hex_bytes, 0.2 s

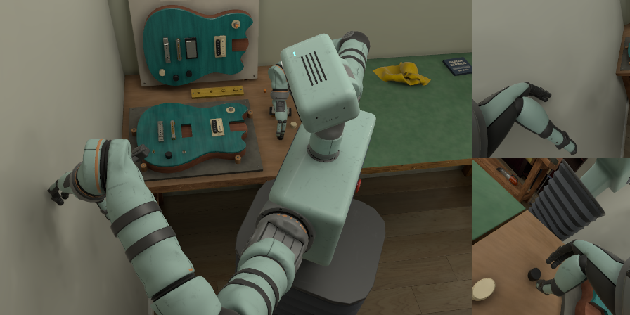R 182 1189 1143, 0 100 0, -4 0 -100, 34, tips 13 16 104, 18 62 106, 3 62 105. L -257 679 456, 0 100 0, 92 0 -39, 81, tips 13 10 103, 18 -89 104, 4 -90 105. Base. Camera 1223, 1 76 65, 100 -2 0

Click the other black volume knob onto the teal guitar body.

82B81089380080080095E8008008008008008008008008007FB801801800800800000800800800800800800800800800800800800
